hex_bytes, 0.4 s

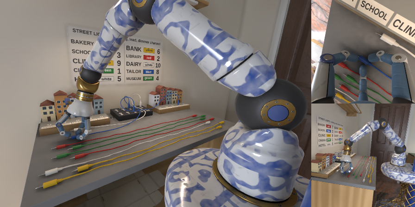R -298 271 499, -24 96 -15, 80 29 52, 27, tips 0 -22 133, 19 11 132, -19 11 132. Base. Camera 279, 1 25 97, 100 -4 0

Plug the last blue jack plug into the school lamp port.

80280E854800800800CB78008008008008008007F880E80D800800800
